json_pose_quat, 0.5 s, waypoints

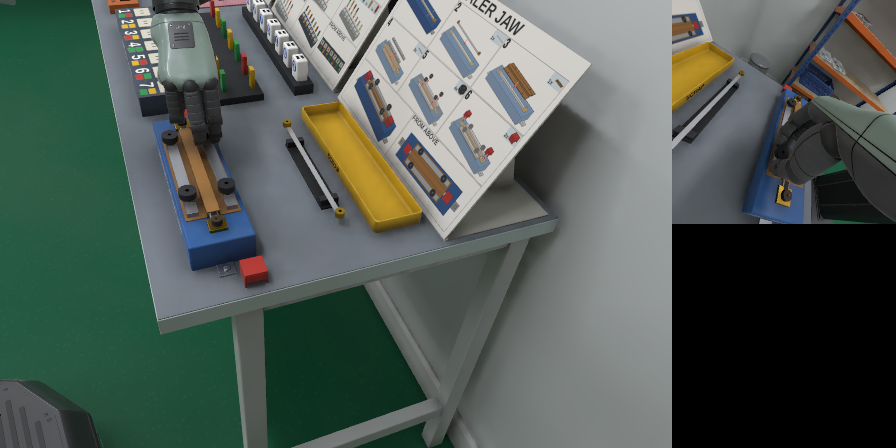R 606 28 875, 2 0 -100, -30 -96 0, 26, tips 19 34 149, 31 79 150, 9 79 150, -14 48 80. Base. Camera 375 -690 1361, 42 60 -68, 86 -51 7
{"arm": {"position": [0.606, 0.028, 0.875], "rotation": [0.000, -0.989, 0.150, -0.009], "gripper": 0.026, "thumb": [0.019, 0.034, 0.149], "index": [0.031, 0.079, 0.150], "middle": [0.009, 0.079, 0.150], "ring": [-0.014, 0.048, 0.080]}, "base": [0.000, 0.000, 0.000]}

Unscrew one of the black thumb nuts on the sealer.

{"arm": {"position": [0.606, 0.027, 0.876], "rotation": [0.001, -0.943, 0.333, -0.002], "gripper": 0.001, "thumb": [0.022, 0.055, 0.142], "index": [0.030, 0.067, 0.147], "middle": [0.007, 0.067, 0.146], "ring": [-0.014, 0.049, 0.077]}}
